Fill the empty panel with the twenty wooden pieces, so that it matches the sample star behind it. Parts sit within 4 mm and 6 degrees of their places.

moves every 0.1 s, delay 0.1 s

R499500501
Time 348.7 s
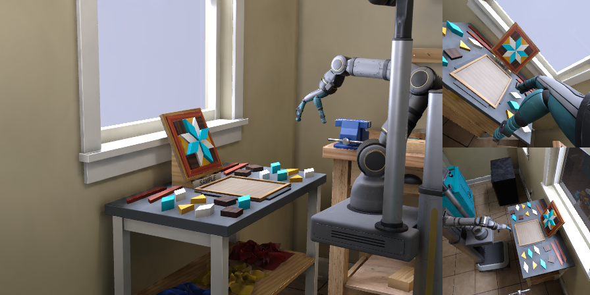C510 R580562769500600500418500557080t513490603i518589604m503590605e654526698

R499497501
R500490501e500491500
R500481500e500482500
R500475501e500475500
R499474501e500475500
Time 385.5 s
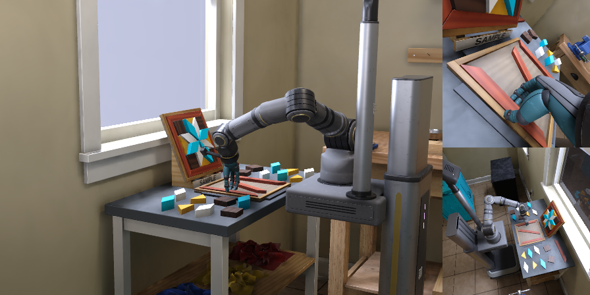C510 R510622759491599488546515587022t512521604i518556605m504556606e561542694

R501499501t500497500i500503500m500503500
R501496503503501498500t500496500i500505500m500506500
R502491505507502495500
R502489505509503493500e499516492
R504488507509504493500
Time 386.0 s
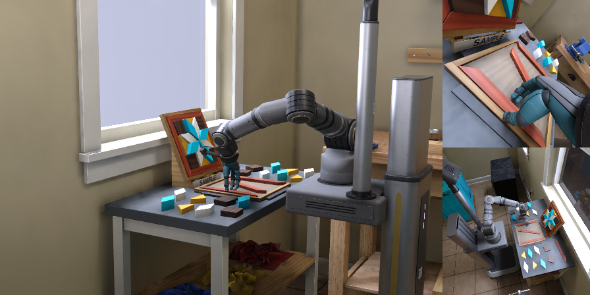C510 R511620760494600494548508587032t512517604i518561605m504562606e561545693

R509492517505509495500
R515495527502515497500m500500499
R519499535500519499500
R519499535500520500500
R518499533500519500500
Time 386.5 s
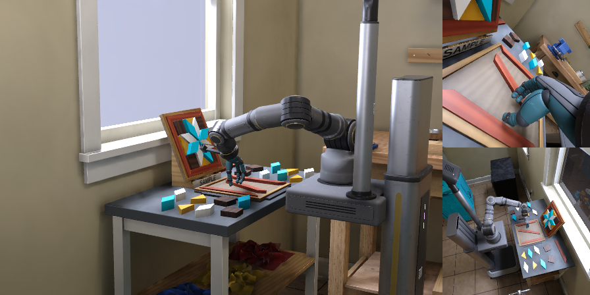C510 R517618772500600500567500574033t512516604i518562605m504562605e555548697

R515499529500516500500
R512499523500512500500
R509499517500509500500
R506499510
hold
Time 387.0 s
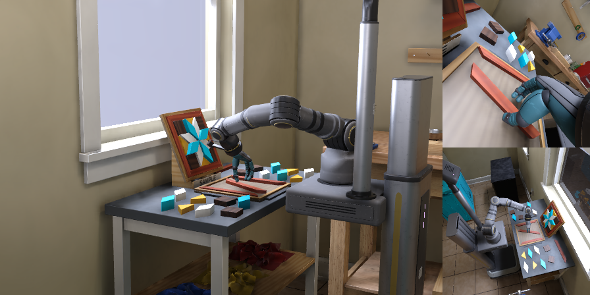C510 R523617781500600500580500560033t512516604i518562605m504562605e550548704

hold
hold
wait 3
R500506501500501500500
R500512501
R500515502500501500500
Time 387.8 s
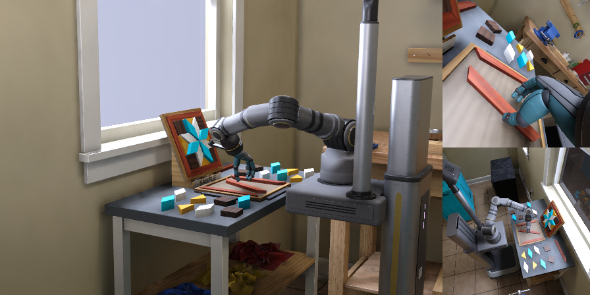C510 R523618781500600500580500560033t512516604i518562605m504562605e549549704

R500513501
R500508501
hold
hold
hold
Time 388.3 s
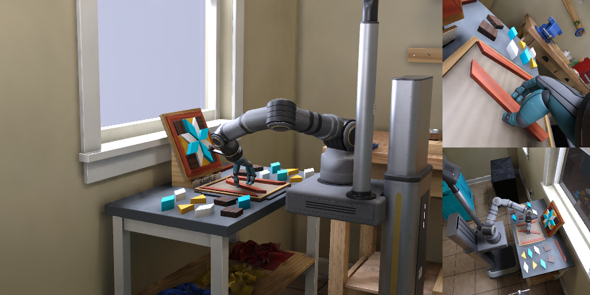C510 R523623781500600500581500559033t512516604i518562605m504562605e548551705

Rt500503500i500497500m500498500
Rt500505500i500495500m500496500
Ri500495500m500496500
Rt500504500i500495500m500496500
Rt500504500i500495500m500496500
Rt500504500i500494500m500496500
